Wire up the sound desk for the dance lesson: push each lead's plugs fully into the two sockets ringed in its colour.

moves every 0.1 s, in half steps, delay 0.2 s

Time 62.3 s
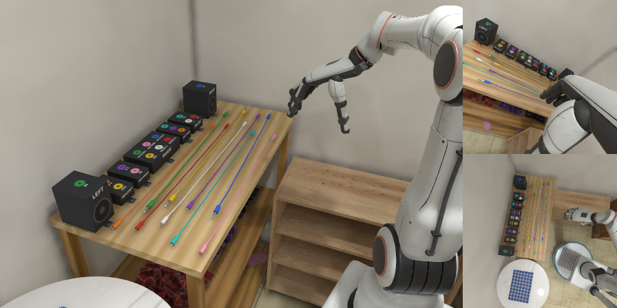C533 R563628484499600500420500560136t521485675i530648677m506649678r482650673l460647646e585546367

hold
Ri499500500m500498500
Ri497500500m500473498r500485502l500497502
Ri494500500m501437479r501441491l502469509
Ri493500499m502423446r502416458l509424494
Rm503444439r503429424l511413454
Rm502477456r501467433l506445432
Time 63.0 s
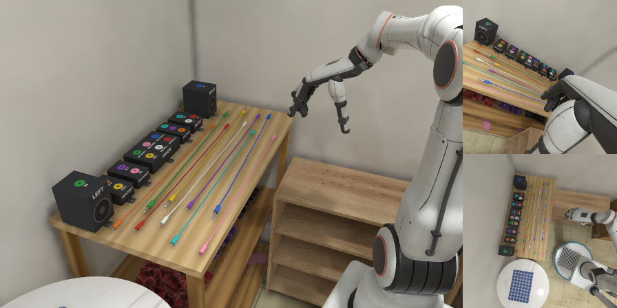C533 R563628484499600500420500560119t521485675i525648677m506601667r483608671l461627654e585546367

Rm501495483r501494465l502484452
Rm500498491l499503479
Ri499501500m500500494r501501498l501501494
R492502500498502500500t500506501i499496500m500500495l501501495
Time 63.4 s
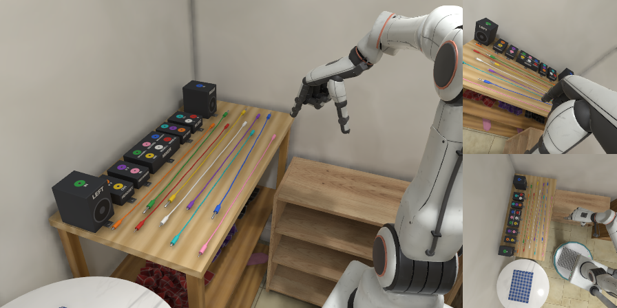C533 R563628484499600500420500560097t521484675i522643678m509562612r485557596l469554591e585546367

R480504503498506500500t500511501i500490500
R466506504496510501500t500514501i500488500r500500499
R456508504494514501500t500513500i500489500
R448512506494516501500t500512500i500488500
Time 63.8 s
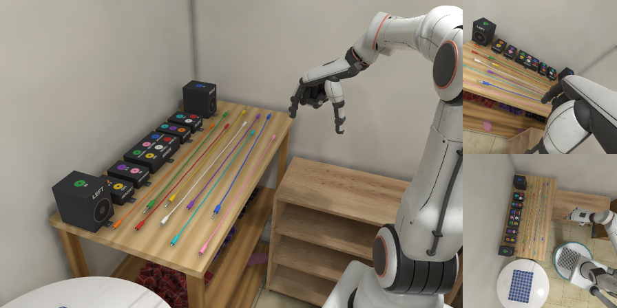C533 R560628484499600498422500563085t522493676i521635678m509562606r486557594l470555585e585546368

R442514507494518501500t500513500i500488500
R440514508495520503500t500513500i500489500
R440512506497520503500t500512500i500488495
R440512506497518505500t500510499i500488489
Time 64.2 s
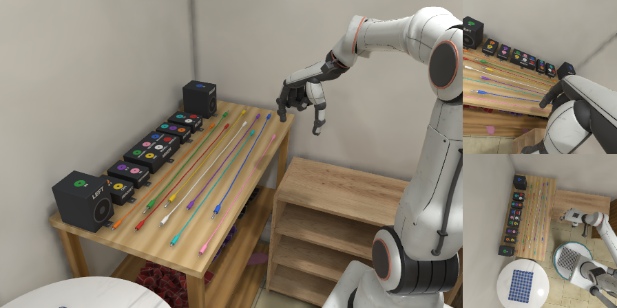C533 R548631486498600492431504572061t522509677i521620678m509562606r486557594l470555585e584546369

R439514504497518505500t500509494i501488482
R440514506497520505500t500510486i502489484
R439514504499520504500t501509483i502490490
R442514505499518506500t500503491i502490496
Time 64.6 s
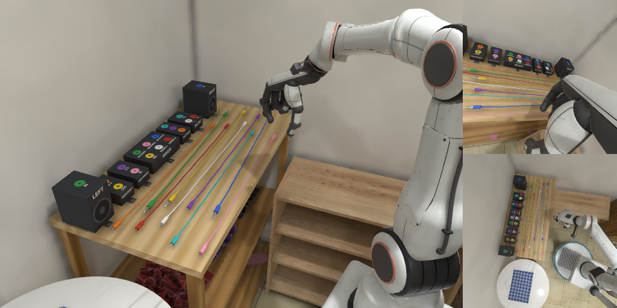C533 R533635487494599489443506582035t522525670i523601660m509562606r486557594l470555585e583547372

R441514503499518506500t501505491
R443514503499518506500t502509495i501494500
R441514503500518508500t502511495i500495500
R443514503500516508500t501509498
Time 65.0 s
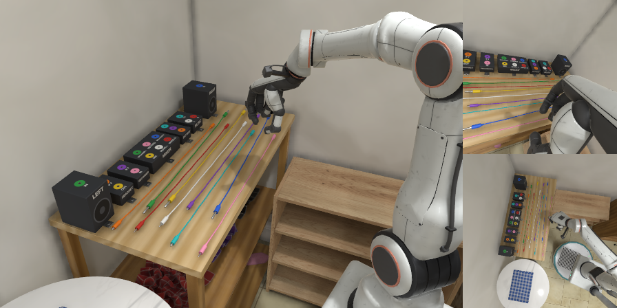C533 R522638488490599488454506588024t523531658i525593657m509562605r486557594l470555585e582547374

R441516503500516510500t500504499
R441514503500518510500
R443516501501518512500t500501500
R441516502501516514500t500503500
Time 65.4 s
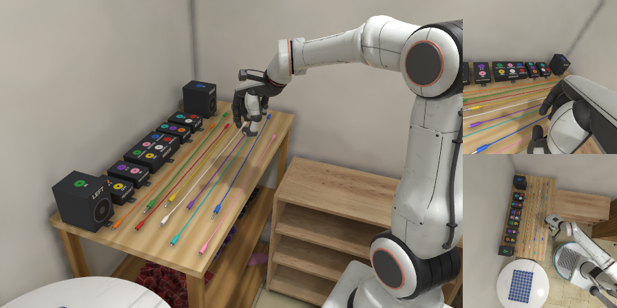C533 R509641489482598489465504594013t524542654i525589657m509562605r486557594l470555585e579547377

R443516503501516514500t500499500
R445516503501516514500t501503499i501495498m500500498r500500498l500500498
R447514502502514516500t500502500i500499500m500500501r500500501l501500500
R455514500502512516500t500503499i500497499m500500499r500500499l501500499
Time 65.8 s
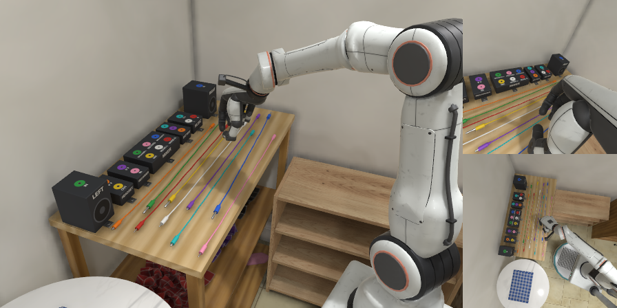C533 R495645490472596492477502597012t524542654i525589657m509562605r486557594l470555585e575548381

R461512501501510514500t500501501i500502501m500500501r500500501l501500501
R467508499501508512500i500501500
R473506500500506510500l500500501
R484504500502504508500
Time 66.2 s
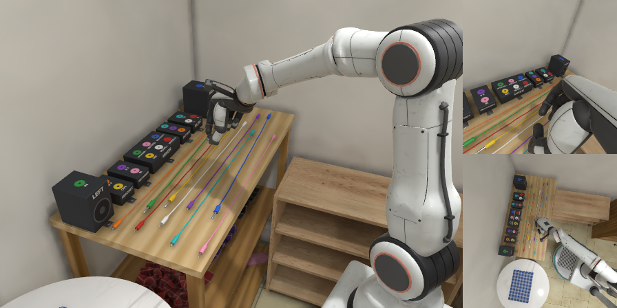C533 R485648490462592495485500599008t524545654i525588657m509561604r486557593l470555584e572549383

hold
hold
hold
hold
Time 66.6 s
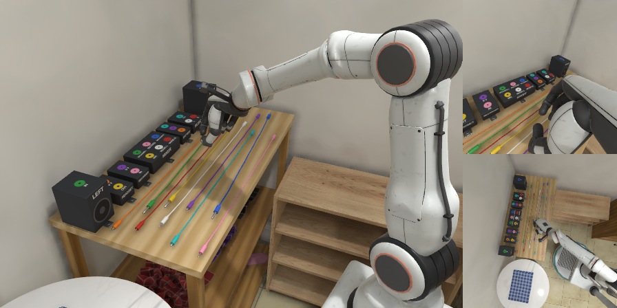C533 R481649491458591496488499599009t524545655i525588656m509561605r486557594l470555585e571550385

hold
hold
R502496500
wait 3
B502497500
B508489500
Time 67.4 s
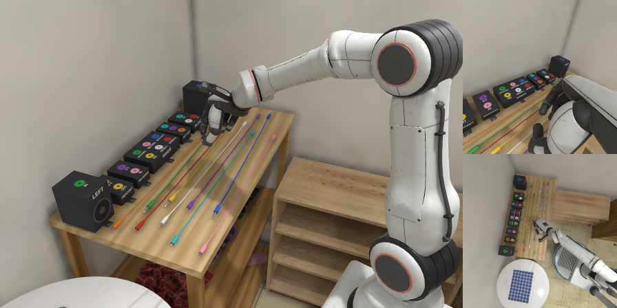C533 R482649491458591496488498599009t524545655i525588656m509561605r486557594l470555585e571550384

B516479500
B524469500
B530461500
B535455500
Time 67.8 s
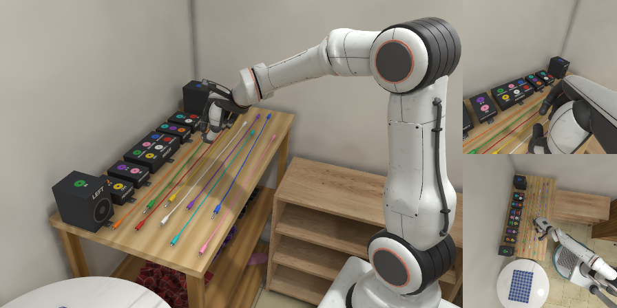C533 R482648496458591497488498599009t524545655i525588656m509561605r486557594l470555585e571550390

B538451499
B539449499
B537451500
B535455500
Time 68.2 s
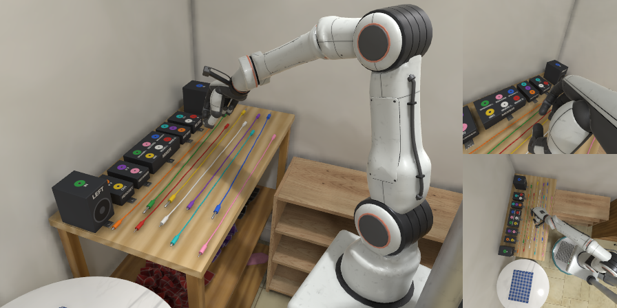C533 R481649520458591497488498599009t524545655i525588656m509561605r486557594l470555585e571550414

B531460500
B525467499
B518477500
R503496493 B510487500
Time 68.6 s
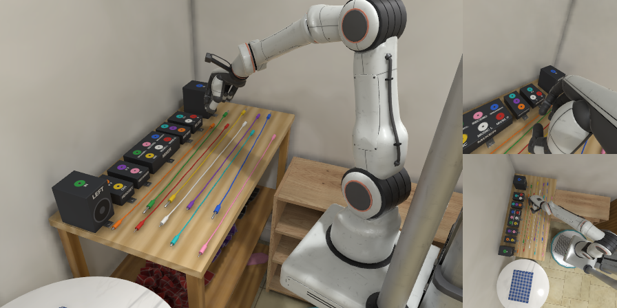C533 R481649548458591496488499599009t524545655i525588656m509561605r486557594l470555585e571550443

hold
hold
hold
hold
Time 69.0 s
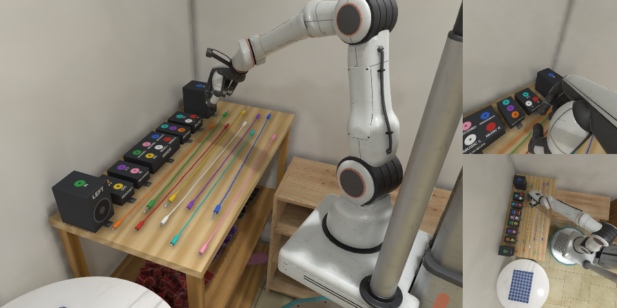C533 R482649554458591496488499599009t524545655i525588656m509561605r486557594l470555585e571550447

hold
hold
hold
R495502477497496497500t500499500i500501500
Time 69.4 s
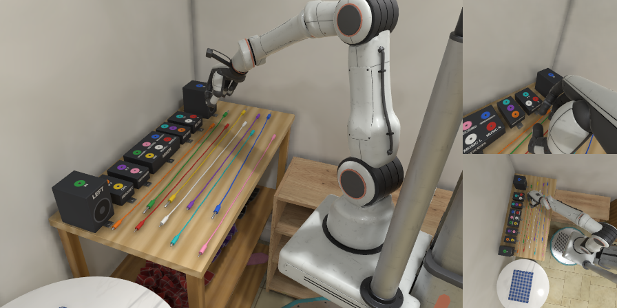C533 R481649554458591496488498599009t524545655i525588656m509561605r486557594l470555585e571550447

R485508454495492495500
R479518435494488493500
R474530424499486494500
R467542413506482499500
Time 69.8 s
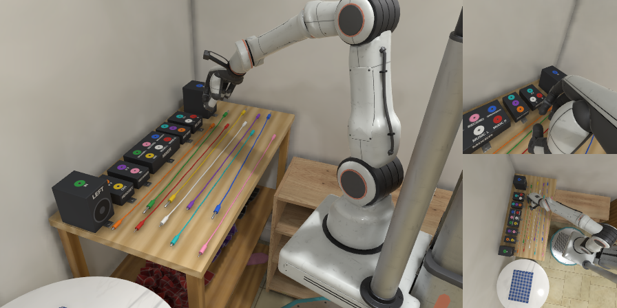C533 R479650547460592493484501599010t524544655i525589657m509561605r486557594l470555585e571549446

R467550411513478503500
R468548417519478510500
R472542424520478516500
R472538422519478518500
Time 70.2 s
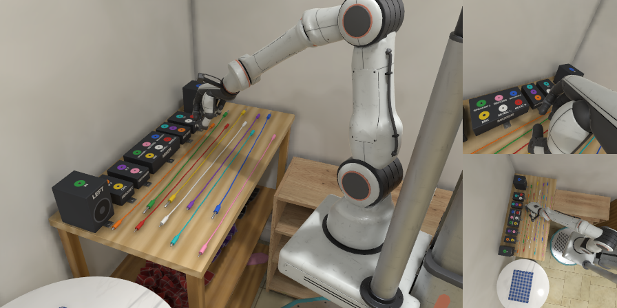C533 R473660529462592493470495595010t524544655i525589657m509561605r486557594l470555585e571548441

R470538415517474519500
R471544404514468517500
R475546395509462514500
R479540394504456509500
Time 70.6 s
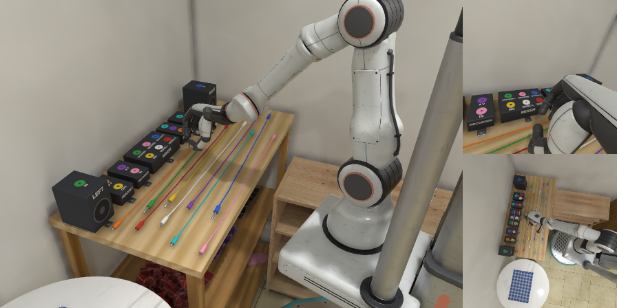C533 R467668513452588499455477586010t524544655i525589657m509561605r486557594l470555585e571548440

R483534393501452504500
R490530397495452497500
R498528404492452494500
R503522409492454492500
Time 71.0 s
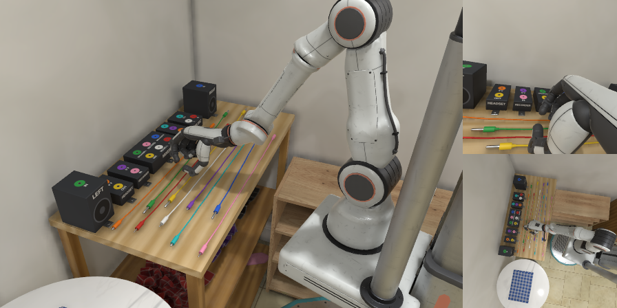C533 R462677489451586487431471567010t524544655i525589657m509561605r486557594l470555585e566549442

R506520410493456487500
R506518410494456485500
R504518411494454483500
R502516413494456485500
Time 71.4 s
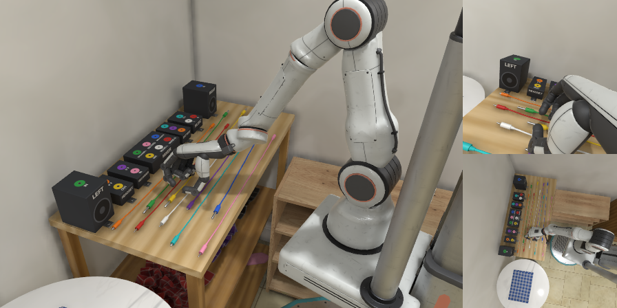C533 R463682468465589470411479541010t524544655i525589657m509561605r486557594l470555585e565550443

R503514417494460485500
R505514427497464486500
R505514435497468486500
R503514450498476490500
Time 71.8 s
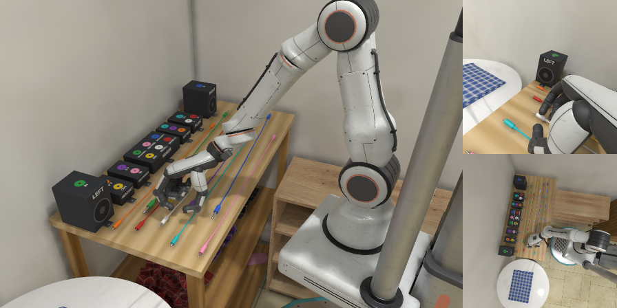C533 R465686449487591460401491513010t524544655i525589657m509561605r486557594l470555585e561551442

R500514463498486492500
R500510482499492496500
R501502496
hold
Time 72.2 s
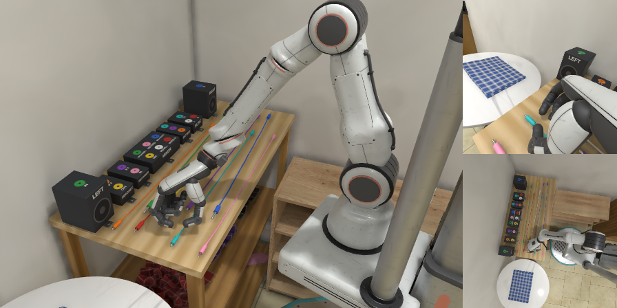C533 R466689438500591458400499497010t524544655i525589657m509561605r486557594l470555585e556552442

hold
hold
hold
R496504491500510500500t500502499i500499499
R492508481500520500500t500505498i500496498m500500498r500500498l500500498
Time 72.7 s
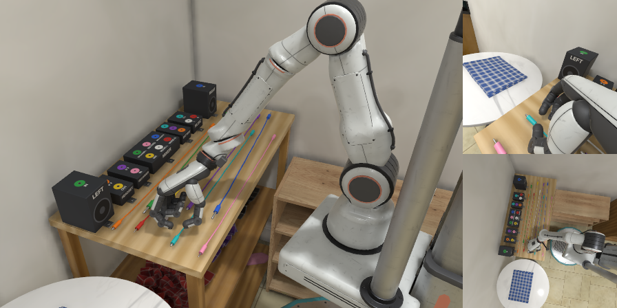C533 R466689438500591458400499496010t524544655i525589657m509561605r486557594l470555585e555552442

R493510477500524500500t500502499i500499499m500501500r500500499l501500500
R495512481500522502500t500505499i500496499m500500498r500500498l501501498
R499516488500514502500t501507497i501493497m500500496r500500496l501501496
R501518496t501509497i501491497
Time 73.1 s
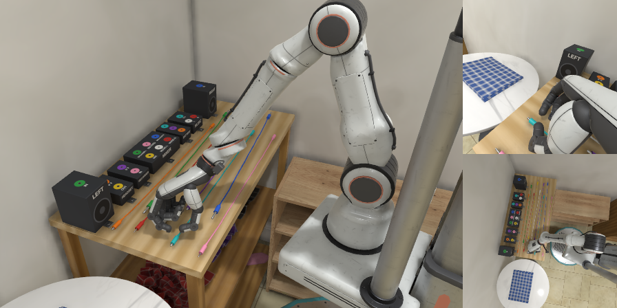C533 R464691435496591458400499508006t524548654i525587655m509562604r486557593l470555584e556552440

R500518500t500496502i500502502m500500503r500500503l500499502
R500518500m500500503r500500503l500500503
R502516501t499492503i499506503m500500503r500500503l500500503
R502510501m500501502r500500501l500500501
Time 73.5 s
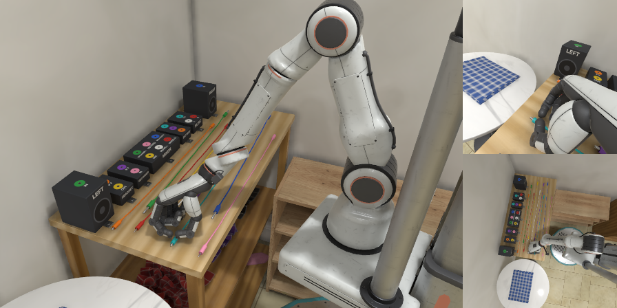C533 R464695433493591458401498514000t525554652i526581654m509561601r486557590l470556581e553553440

R502506500
R502502500r500500501
hold
hold
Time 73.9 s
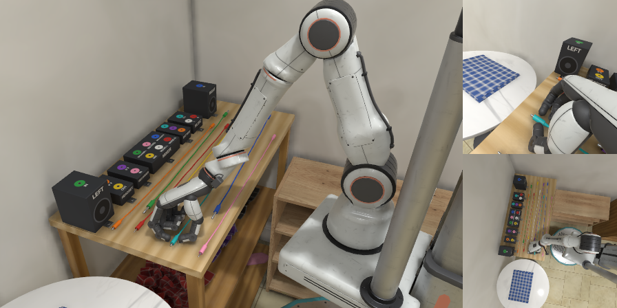C533 R464698433493591458401498514007t525546654i525587657m509562605r486557593l469556584e551554441

hold
Rt499505501i500495500
hold
Rt500504500i501495500
Rt500503500i501495500
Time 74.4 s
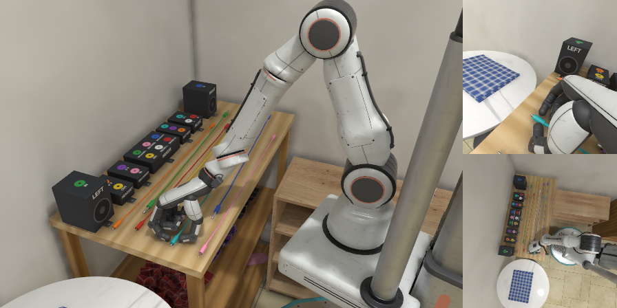C533 R464698433493591459401498514006t525547654i525587657m509562605r486557594l469555584e551554441

Ri500495500
R502500500t499498501i499499500
Rt500505497i501494496m500500498r500500498l501500499
Rt501513493i503487492m500499495r500500496l501501496
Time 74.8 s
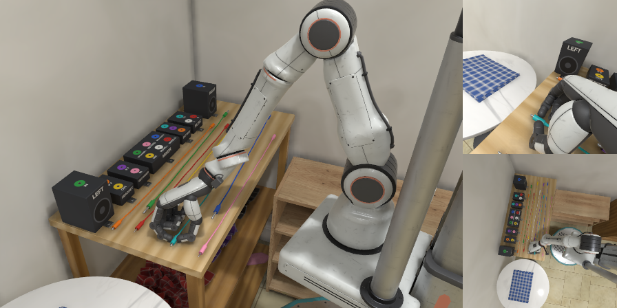C533 R464698433493591459401498514000t525551654i526581657m509562605r486557594l469555584e551554441

Rt502519490i504482489r500500496
Rt502513494i502488493m500500495r500500496l501501496
Rt502510496i502490496m500500495r500500496l501501497
Rt501507497i501493497r500500496l501501497
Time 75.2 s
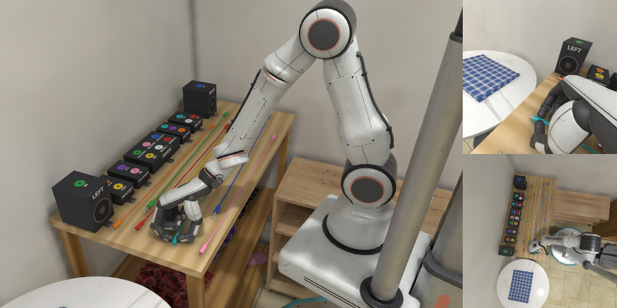C533 R464698433493591459401498514000t524552653i526578655m509561601r486557590l470556581e551554441

Rm500500496r500501496l500501497
Rt502510496i502491496m500500496r500501496l500501497
Rt501508497i501493497m500500496r499501496l500501497
Rm500500496r499501496l500501497
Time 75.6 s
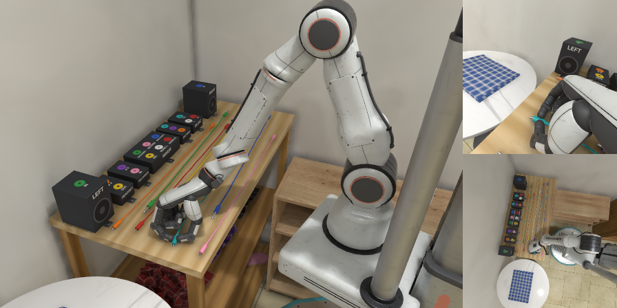C533 R464698433493591459401498514000t524552653i526578656m509562596r486557586l470557577e551554441

Rt502510496i501491496m500501497l500501497
Rt502512494i502489494m500502498r500502498
Rt503514493i503487493m500502498
Rt503516492i503486492r500502499
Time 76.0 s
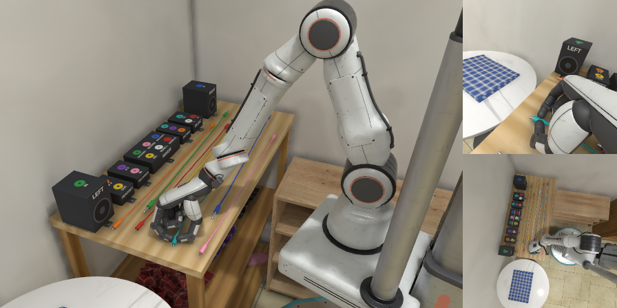C533 R464698433493591459401498514000t524552654i526578656m509562591r486558581l469559573e551554441

Rt503518491i503484491r499502499
Rt503516492i502486492
R500488502t503519490i502483490
R499466506
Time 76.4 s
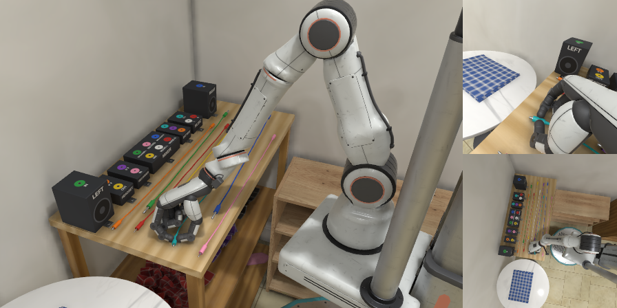C533 R464698433493591459401498514000t525553654i527578656m509564589r486560580l469559572e551554441

R496448526505496505500t503515492i500486492r500501499
R492446553513492511500t502511494i498490494m500501499l500501499
R488452581521490518500t503513493i499488493
R485458602525488521500t503515492i501486492
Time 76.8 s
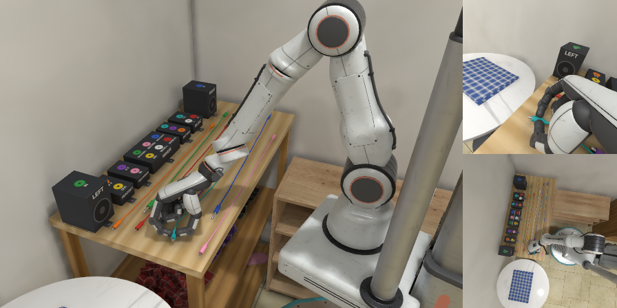C533 R463692436492591460401496513000t525553654i530578656m509564589r485561579l469559572e556552439

R485462610529486520500t503513494i502488494l501499500
R488466614531484519500t503515492i502487492m500499501
R488468614534484521500t503517491i503485491l501499501
R483470613534484521500t503519490i502483490
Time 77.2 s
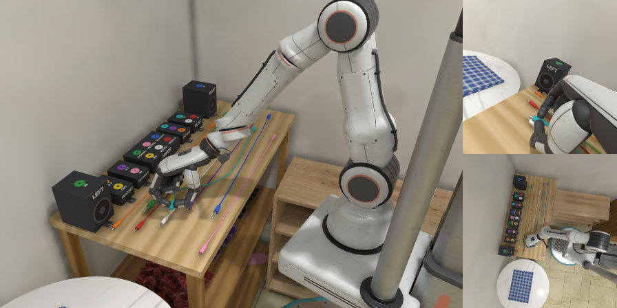C533 R459683457481595476402481502000t525553654i526578656m509565588r486561579l468560571e561551442

R481472613533484519500i503483490
R481476613535484517500t504520489i501481489
R481478611537484516500
R479478614537484518500
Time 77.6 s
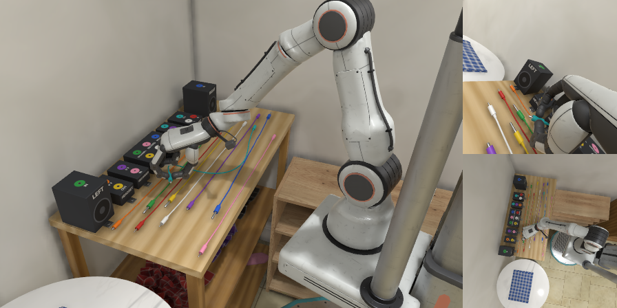C533 R455676483468595496407468483000t525553654i530578656m509564589r486562579l469559572e560552449

R481482613537484516500
R482484615539484516500
R480486616541484515500
R480488618541484515500
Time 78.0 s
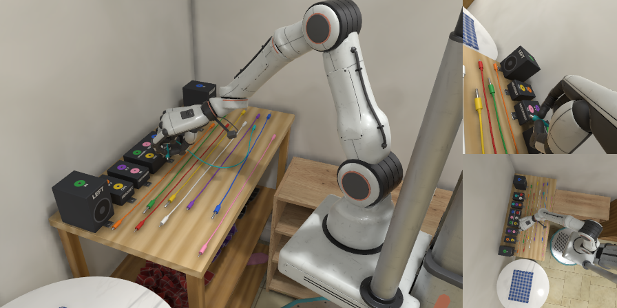C533 R449671509456588516415465462000t525553654i526578656m509564589r486562579l469559572e556557459

R480492616541484515500
R479494614542482515500
R477494614542484515500
R479494612543484517500
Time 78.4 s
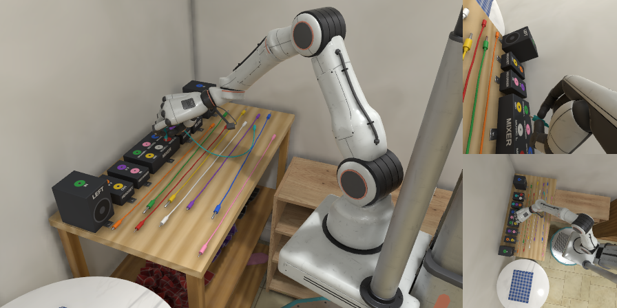C533 R444669535444575534425470441000t525553654i526578656m509564589r486562579l469559572e552565471

R480494601542486515500
R486498590538488514500
R487500575534490513500
R492506561529492510500
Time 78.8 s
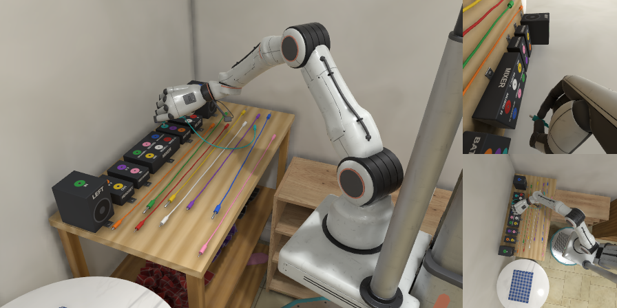C533 R438667560431556547436484425000t525553654i526578656m509564589r486562579l469559572e548577484

R494510546524494507500
R498518533518496506500t503518490i503484491
R498518519511498504500t503518491i503484492
Rt503516492i502486493
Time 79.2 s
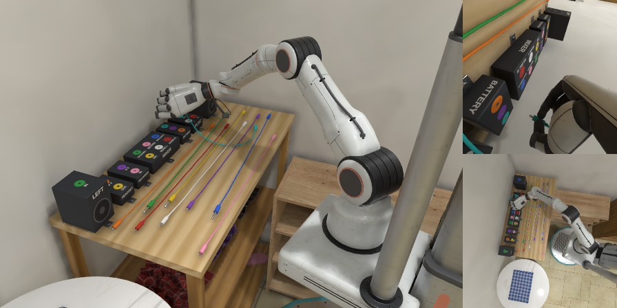C533 R435667575424540552443497418000t525553654i526578656m509564589r486562579l469559572e547588492

Rt503513494i498488494m500501499
R501496498t503510495i499492495
hold
Ri501492496m500500501
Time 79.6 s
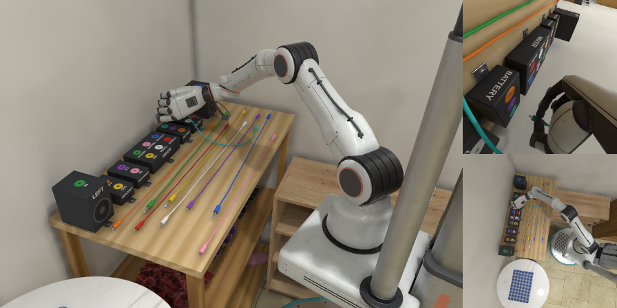C533 R434670577423536553444500417000t525553655i528578657m509564589r486562579l469559572e546591494

hold
hold
hold
hold
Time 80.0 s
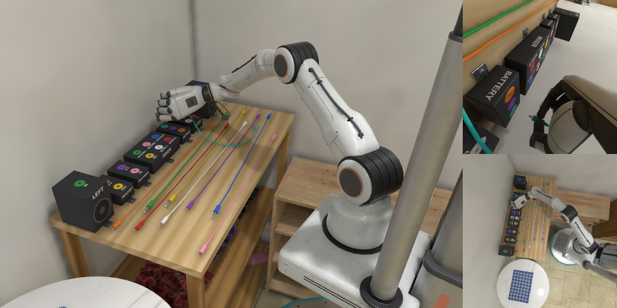C533 R434670577423536553443500418000t525553655i527578657m509565589r486562579l469559572e546591494

hold
hold
R502510500
R502524501
R502532501
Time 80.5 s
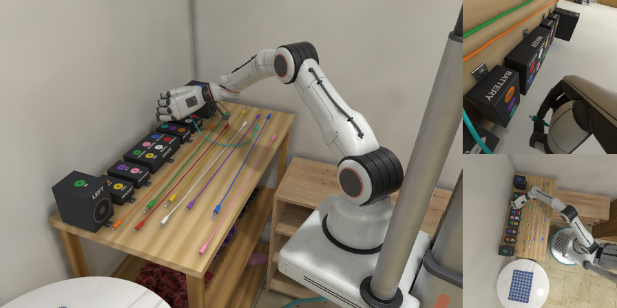C533 R434670577423536553443500418000t525553655i527578657m509565589r486562579l469559572e546591494

R500528502500500502500
R500520500
R501514498
R501510498
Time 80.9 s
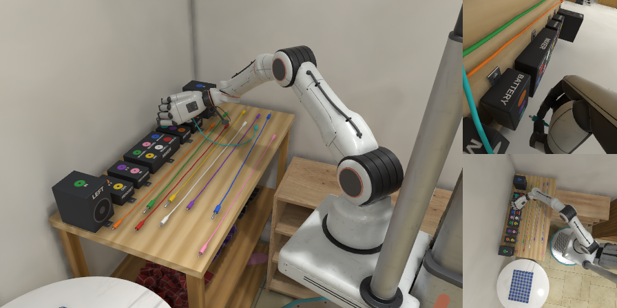C533 R434676578423536553443500417000t525553655i527578657m509565589r486562579l469559572e545594496

R501508498
R501506498
R501506498
R503506495
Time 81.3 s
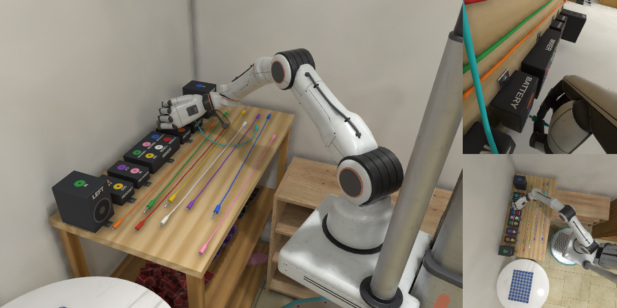C533 R434679578423536553443500418000t525553655i527578657m509565589r486562579l469559572e545596497

R505506495
Rt503512494i501490495m500499500
Rt504514492i502488493
Rt503516491i502486492
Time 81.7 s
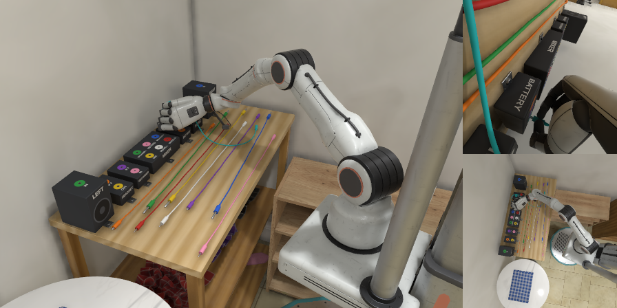C533 R435680578423536553443500418000t525553655i527578657m509565589r486562579l469559572e545596497

R501502496t503518490i503485491
Rt504520489i504483490
Rt505524486i505479487
R501504498t505527483i506476484
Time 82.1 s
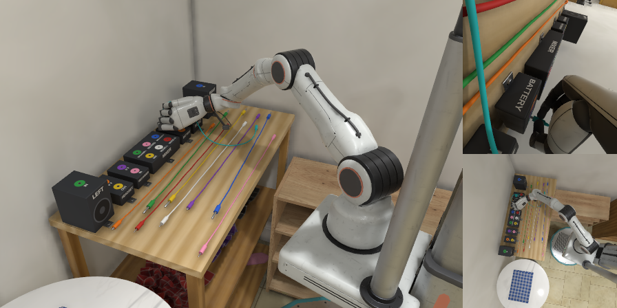C533 R435680578423536553443500418000t526553655i526578657m509564589r486562579l469559572e545596497

R503506497t505528483
R505508497t505529482i506474483
R505510497
R503514497
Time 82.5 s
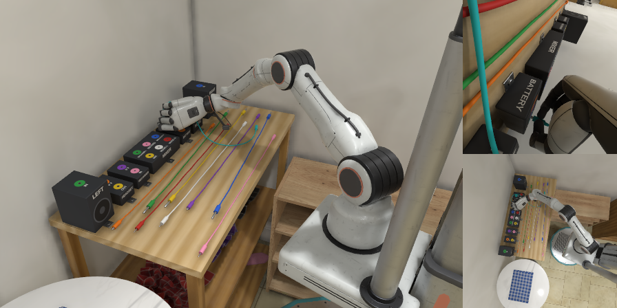C533 R435680578423536553443500418000t526553655i526578657m509564589r486562579l469559572e545597497

R503518497
R503522497
R503522497
R503520497
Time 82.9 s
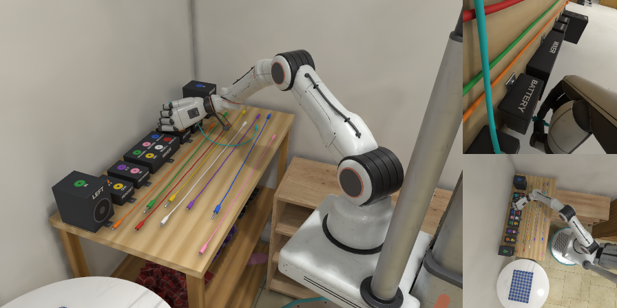C533 R435682578423535553444500417000t525553655i526578657m509564589r486562579l469559572e545598498

Rt504528483i506473482
hold
hold
R501508498
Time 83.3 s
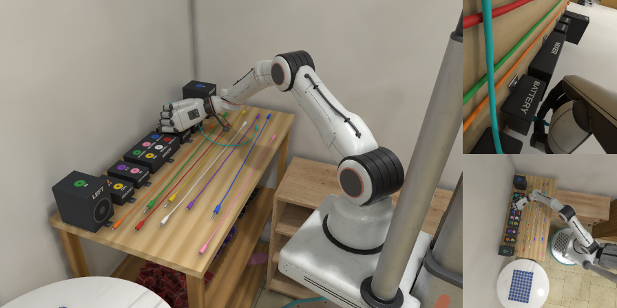C533 R435682578423535553443500418000t524553655i526578657m509564589r486562579l469559572e545598498

R499500496
R499498496
R500496498
hold
